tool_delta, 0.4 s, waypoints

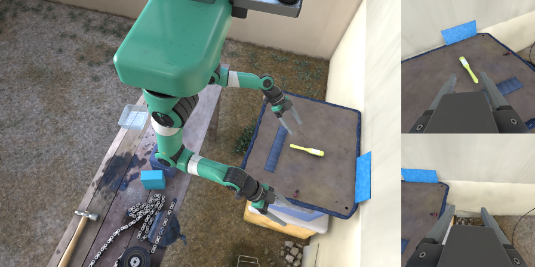R 293 981 253, 75 59 -30, -37 1 -93, 63. L 414 1044 645, 59 61 -52, -66 0 -75, 59. Base. Camera 1788, 0 86 51, 100 0 0

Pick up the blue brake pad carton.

R565500453 L564500450500500500500 B500500500
